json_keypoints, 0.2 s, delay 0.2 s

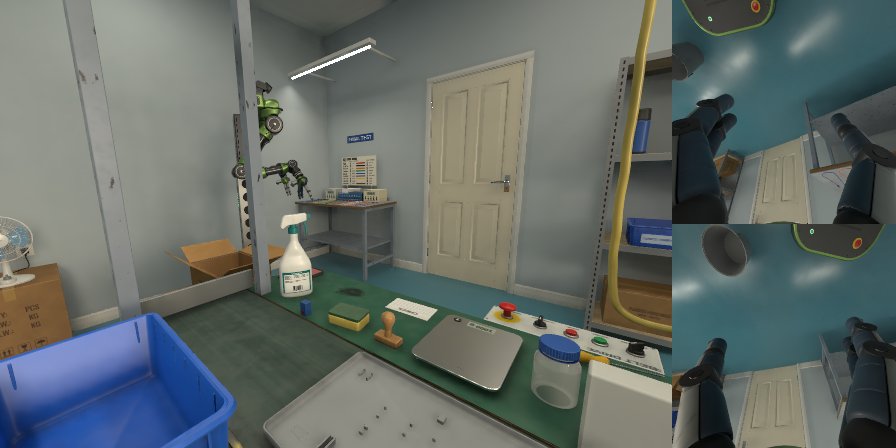R 265 -276 979, 25 7 -97, -27 96 0, 126, tips 0 -75 146, 12 74 147, -12 74 147. L 265 282 979, 25 -7 -96, 28 96 0, 107, tips 0 63 145, 12 -62 147, -12 -61 147. Base. Camera -258 -2201 1139, 35 92 -18, 93 -36 -3
{"right": {"points": [235.2, -284.3, 1095.3, 284.5, -346.7, 979.5, 244.9, -206.1, 979.0], "thumb": [0.0, -74.9, 145.6], "index": [11.5, 73.7, 146.7], "middle": [-11.5, 73.7, 146.7]}, "left": {"points": [235.0, 290.6, 1094.7, 282.6, 342.8, 978.9, 247.7, 220.9, 979.0], "thumb": [0.0, 62.5, 145.3], "index": [11.5, -61.6, 146.8], "middle": [-11.5, -61.1, 146.8]}, "base": [0.0, 0.0, 0.000]}

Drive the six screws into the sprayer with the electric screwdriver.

{"right": {"points": [235.4, -285.4, 1094.9, 284.7, -347.6, 979.0, 245.1, -206.9, 978.8]}, "left": {"points": [235.0, 289.6, 1094.9, 282.8, 341.9, 979.2, 247.9, 219.9, 979.1], "thumb": [0.0, 63.1, 145.2], "index": [11.5, -61.5, 146.4], "middle": [-11.5, -61.5, 146.6]}, "base": [102.3, -1.8, -0.111]}
